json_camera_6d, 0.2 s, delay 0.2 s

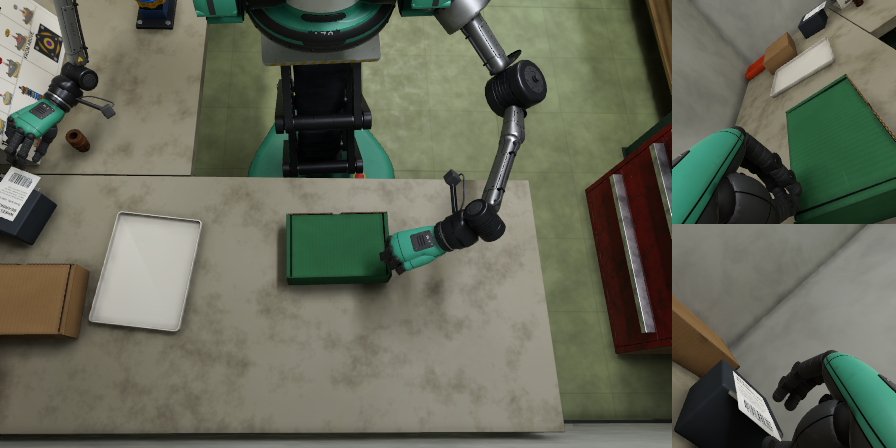R -691 -144 1102, -51 76 41, -21 35 -91, 33, tips 15 23 125, 24 71 125, 6 71 126, -10 40 66, -21 39 60. L 120 65 1027, -22 37 90, 95 -12 28, 0, tips 15 -41 124, 23 -50 125, 6 -49 125, -10 -41 60, -22 -40 55. Base. Camera 1111, 3 -34 -94
{"right": {"position": [-0.691, -0.144, 1.102], "rotation": [0.835, 0.550, 0.019, -0.212, 0.354, -0.911], "gripper": 0.033, "thumb": [0.015, 0.023, 0.125], "index": [0.024, 0.071, 0.125], "middle": [0.006, 0.071, 0.126], "ring": [-0.010, 0.040, 0.066], "little": [-0.021, 0.039, 0.060]}, "left": {"position": [0.120, 0.065, 1.027], "rotation": [-0.215, -0.921, 0.326, 0.952, -0.124, 0.280], "gripper": 0.000, "thumb": [0.015, -0.041, 0.124], "index": [0.023, -0.050, 0.125], "middle": [0.006, -0.049, 0.125], "ring": [-0.010, -0.041, 0.060], "little": [-0.022, -0.040, 0.055]}, "base": [0.000, 0.000, 0.000]}

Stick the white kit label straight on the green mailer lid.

{"right": {"position": [-0.703, -0.114, 1.111], "rotation": [0.834, 0.551, 0.016, -0.213, 0.348, -0.913], "gripper": 0.033, "thumb": [0.015, 0.023, 0.125], "index": [0.024, 0.071, 0.125], "middle": [0.006, 0.071, 0.126], "ring": [-0.010, 0.041, 0.065], "little": [-0.021, 0.039, 0.060]}, "left": {"position": [0.120, 0.065, 1.027], "rotation": [-0.215, -0.921, 0.325, 0.952, -0.124, 0.280], "gripper": 0.000, "thumb": [0.015, -0.044, 0.123], "index": [0.023, -0.048, 0.125], "middle": [0.006, -0.048, 0.124], "ring": [-0.010, -0.041, 0.060], "little": [-0.021, -0.040, 0.055]}, "base": [0.000, 0.000, 0.000]}
